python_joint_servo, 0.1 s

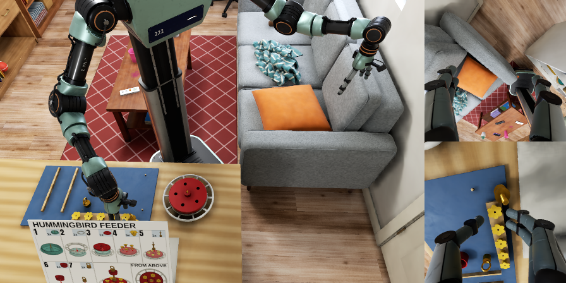R joints -3 40 84 40 -82 43, 408 -496 72, 0 0 -100, 68 -73 0, 38, tips 0 -28 145, 12 27 146, -12 27 147. L joints 45 31 57 22 -105 74, 598 488 274, 0 0 -100, 0 -100 0, 126, tips 0 75 145, 12 -74 147, -12 -74 147. Torso joints 932. Base. Camera 981 -487 1111, -48 35 -80, 61 79 -3
right.servo_j([-0.052, 0.701, 1.463, 0.701, -1.424, 0.751])
right.gripper.move(0.038)
right.move_thumb(0.000, -0.028, 0.145)
right.move_index(0.012, 0.027, 0.146)
right.move_middle(-0.012, 0.027, 0.147)
left.servo_j([0.787, 0.534, 1.003, 0.392, -1.834, 1.290])
left.gripper.move(0.126)
left.move_thumb(0.000, 0.075, 0.145)
left.move_index(0.012, -0.074, 0.147)
left.move_middle(-0.012, -0.074, 0.147)
torso.move(0.932)
base.move(0.000, 0.000, 0.000)

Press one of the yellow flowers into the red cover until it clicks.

right.servo_j([-0.049, 0.686, 1.444, 0.688, -1.411, 0.739])
right.move_index(0.012, 0.026, 0.146)
left.servo_j([0.787, 0.533, 1.002, 0.392, -1.834, 1.289])
